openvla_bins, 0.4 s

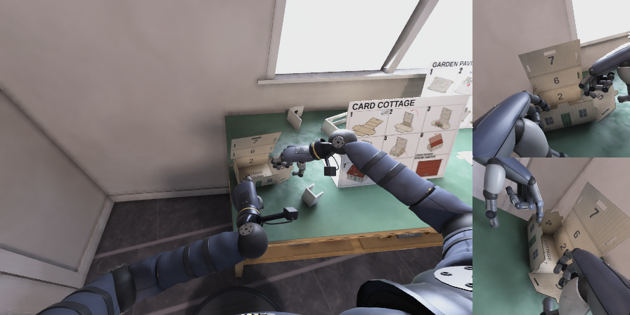R 181 55 692, -10 63 77, -94 -32 14, 27, tips 16 18 107, 16 76 107, 6 44 74, -10 40 66, -21 39 59. L 62 114 619, 28 17 94, 37 89 -27, 54, tips 15 0 125, 15 -95 125, 6 -44 74, -10 -40 66, -22 -39 59. Base. Head -10 49. Camera 590, 0 -66 -75

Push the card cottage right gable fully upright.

120 127 128 128 127 127 72 128 128 128 128 128 128 128 128 128 128 128 128 128 128 128 128 128 129 128 128 128 142 128 128 128 128 129 129 128 128 128 128 128 128 128 128 128 128 128 128 128 128
